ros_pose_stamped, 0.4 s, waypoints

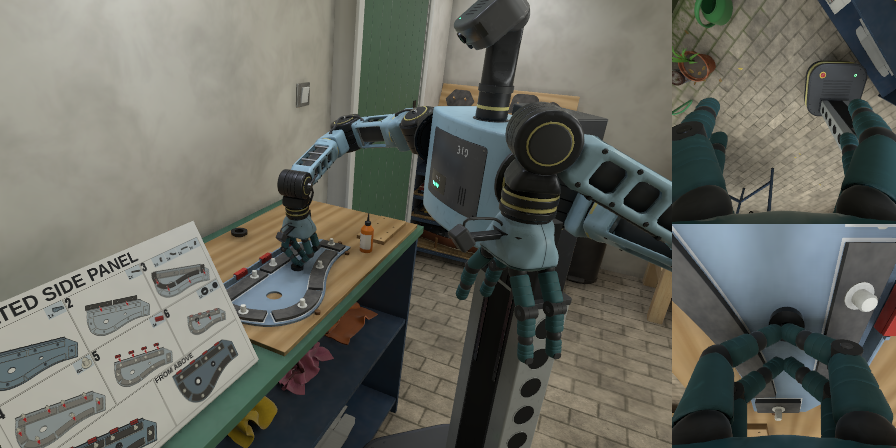R 353 -295 862, -12 -12 -99, 71 -70 0, 0, tips 18 -8 127, 19 4 128, -19 6 129, -19 -7 129. L 270 411 1123, 0 0 -100, 0 -100 0, 112, tips 19 66 131, 19 -66 131, -19 -66 131, -19 66 131. Base. Camera 628 826 1444, -29 -88 -38, -96 29 5
right_pose: {position: {x: 0.3531, y: -0.2948, z: 0.8617}, orientation: {x: 0.919, y: 0.386, z: -0.078, w: 0.031}}
right_gripper: {position: 0.0000}
right_thumb: {thumb_x: 0.0182, thumb_y: -0.0083, thumb_z: 0.1273}
right_index: {index_x: 0.0186, index_y: 0.0044, index_z: 0.1278}
right_middle: {middle_x: -0.0186, middle_y: 0.0057, middle_z: 0.1286}
right_ring: {ring_x: -0.0186, ring_y: -0.0065, ring_z: 0.1287}
left_pose: {position: {x: 0.2702, y: 0.4114, z: 1.1231}, orientation: {x: 1.000, y: 0.000, z: 0.000, w: 0.001}}
left_gripper: {position: 0.1117}
left_thumb: {thumb_x: 0.0186, thumb_y: 0.0661, thumb_z: 0.1310}
left_index: {index_x: 0.0186, index_y: -0.0661, index_z: 0.1311}
left_middle: {middle_x: -0.0186, middle_y: -0.0661, middle_z: 0.1311}
left_ring: {ring_x: -0.0186, ring_y: 0.0661, ring_z: 0.1310}
base: {forward: 0.0000, left: 0.0000, turn_left: 0.000}

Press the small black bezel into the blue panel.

right_pose: {position: {x: 0.3545, y: -0.2955, z: 0.8604}, orientation: {x: 0.919, y: 0.386, z: -0.079, w: 0.032}}
right_thumb: {thumb_x: 0.0187, thumb_y: -0.0057, thumb_z: 0.1272}
right_index: {index_x: 0.0186, index_y: 0.0006, index_z: 0.1264}
right_middle: {middle_x: -0.0186, middle_y: -0.0012, middle_z: 0.1254}
right_ring: {ring_x: -0.0186, ring_y: -0.0005, ring_z: 0.1262}
left_pose: {position: {x: 0.2720, y: 0.4100, z: 1.1233}, orientation: {x: 1.000, y: 0.000, z: -0.001, w: 0.000}}
base: {forward: 0.0001, left: 0.0001, turn_left: 0.000}
